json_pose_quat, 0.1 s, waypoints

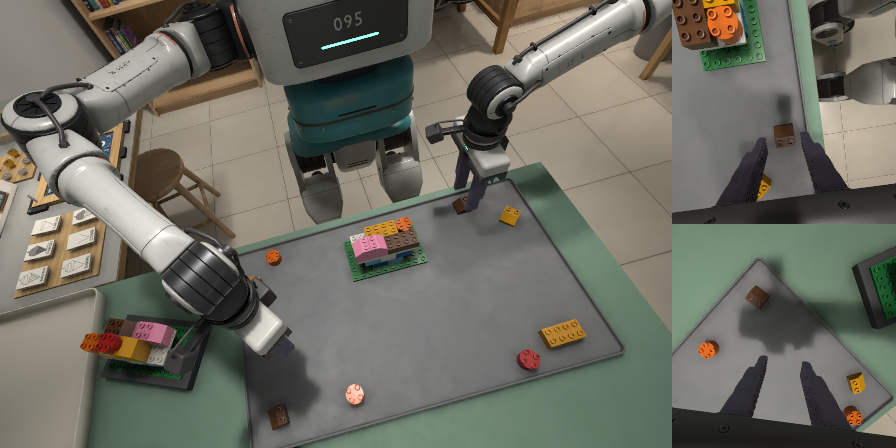R 533 -252 889, 0 0 -100, -79 -61 0, 47. L 323 178 835, 0 0 -100, -100 0 0, 47. Base. Camera 718 -96 1470, -54 -1 -84, 21 97 -15
{"right": {"position": [0.533, -0.252, 0.889], "rotation": [0.002, -0.897, 0.442, 0.001], "gripper": 0.047}, "left": {"position": [0.323, 0.178, 0.835], "rotation": [0.000, -0.708, 0.706, 0.000], "gripper": 0.047}, "base": [0.000, 0.000, 0.000]}

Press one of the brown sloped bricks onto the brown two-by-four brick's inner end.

{"right": {"position": [0.553, -0.281, 0.883], "rotation": [-0.002, -0.797, 0.604, 0.002]}, "left": {"position": [0.324, 0.178, 0.836]}}
